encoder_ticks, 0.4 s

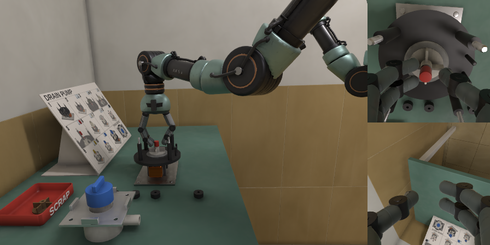R joints 13 -3 132 -3 -112 -146, 506 -232 311, 54 0 -84, -68 58 -44, 24, tips 0 -21 145, 12 20 146, -12 20 146. L joints 33 7 66 6 -100 42, 587 295 110, 0 0 -100, -71 -71 0, 23, tips 0 21 146, 12 -19 147, -12 -19 147. Torso joints 823. Base. Camera -8 730 349, 71 -66 -24, -68 -73 -3
2198,2019,3553,2016,768,385,24,0,-21,145,12,20,146,-12,20,146,2426,2125,2804,2111,913,2528,23,0,21,146,12,-19,147,-12,-19,147,823,0,0,2048

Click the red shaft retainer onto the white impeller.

2198,2018,3553,2016,768,384,24,0,-22,145,12,21,146,-12,20,146,2435,2132,2822,2116,886,2527,23,0,21,145,12,-20,147,-12,-19,147,823,0,0,2048
